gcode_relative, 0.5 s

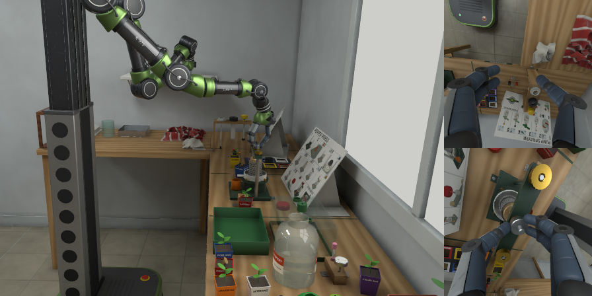R 672 -7 1023, -19 -11 -98, -84 -49 22, 21, tips 0 -20 145, 12 18 146, -12 19 146. L 335 542 1195, 0 0 -100, -3 100 0, 60, tips 0 39 145, 12 -38 147, -12 -38 146. Base. Camera 490 -1621 1451, 2 96 -27, 100 -1 3

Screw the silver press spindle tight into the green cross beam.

T1 G91 G1 X-2.1 Y1.1 Z2.6 A-0.1 B0.3 C25.5 S36.4
T1 M100 (thumb) 0.0 -8.1 0.4
T1 M100 (index) 0.0 8.4 0.3
T1 M100 (middle) 0.0 6.3 0.2
T2 G91 G1 X0.0 Y0.0 Z0.0 A0.0 B0.0 C0.0 S60.5
